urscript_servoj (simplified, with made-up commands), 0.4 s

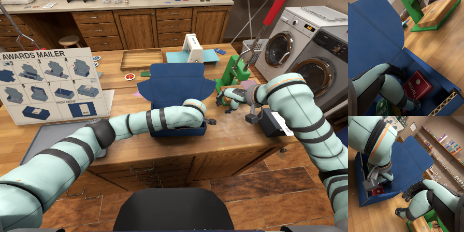R joints 28 48 -11 133 84 -101 50, 426 -187 151, 12 7 -99, 83 54 14, 26, tips 13 20 104, 18 59 105, 4 59 105. L joints 61 11 -64 93 58 -116 120, 458 -71 26, 0 0 -100, -100 -2 0, 63, tips 13 -1 104, 18 -76 106, 3 -77 106. Torso joints 291. Base. Head -1 49. Camera 110 -2 531, 59 0 -81, -1 -100 0
right: servoj([0.4888, 0.8369, -0.1936, 2.3189, 1.4664, -1.7599, 0.8765])
right: rq_move(172)
right: set_thumb([0.013, 0.020, 0.104])
right: set_index([0.018, 0.059, 0.105])
right: set_middle([0.004, 0.059, 0.105])
left: servoj([1.0671, 0.1953, -1.1213, 1.6168, 1.0060, -2.0227, 2.0863])
left: rq_move(57)
left: set_thumb([0.013, -0.001, 0.104])
left: set_index([0.018, -0.076, 0.106])
left: set_middle([0.003, -0.077, 0.106])
set_torso([0.291])
set_base([0.000, 0.000, 0.0000])
set_head([-0.0090, 0.8592])

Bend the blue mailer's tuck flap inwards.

right: servoj([0.4917, 0.8375, -0.1950, 2.3198, 1.4673, -1.7620, 0.8799])
right: set_middle([0.004, 0.058, 0.105])
left: servoj([1.1304, 0.2653, -0.9903, 1.7816, 1.2055, -2.1921, 2.0565])
left: rq_move(58)
left: set_thumb([0.013, -0.002, 0.104])
set_head([-0.0112, 0.8577])
